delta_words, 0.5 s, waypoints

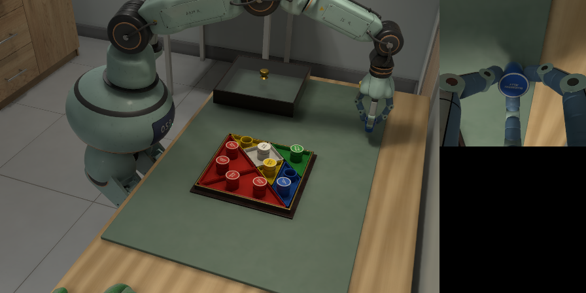R 435 789 1203, 0 100 -1, 66 -1 -75, 28, tips 0 -21 147, 20 11 147, -19 11 146. Base. Camera 857, 0 59 81, 100 0 0

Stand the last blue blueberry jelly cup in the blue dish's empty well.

R left 102 up 25 near 83 cw 15 close 15t500507497i493496497m508495496
